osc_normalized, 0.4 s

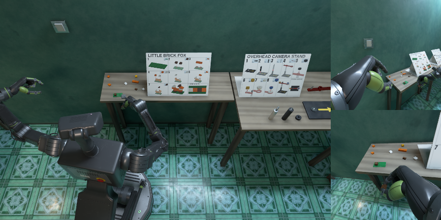R 450 10 812, -16 64 -75, 99 7 -15, 3, tips 16 34 124, 16 60 125, 6 45 63, -10 43 56, -22 42 51. L 302 393 1100, 33 -71 -62, -88 1 -47, 16, tips 15 -25 125, 15 -69 126, 6 -43 74, -10 -40 66, -21 -39 59. Base. Camera -354 -431 2108, 54 10 -84, 19 -98 0

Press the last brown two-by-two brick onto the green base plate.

[0.374, 0.067, 0.138, 0.075, -0.122, -0.033, 1.00, -0.004, 0.029, -0.010, 0.005, -0.028, -0.009, 0.000, 0.000, 0.000, 0.000, 0.000, 0.000, 0.000, 0.000, 0.000, 0.002, -0.001, 0.000, 0.000, 0.000, 0.000, 0.66, 0.000, 0.000, 0.000, 0.000, 0.000, 0.000, 0.000, 0.000, 0.000, 0.000, 0.000, 0.000, 0.000, 0.000, 0.000, 0.000, 0.000, 0.000]
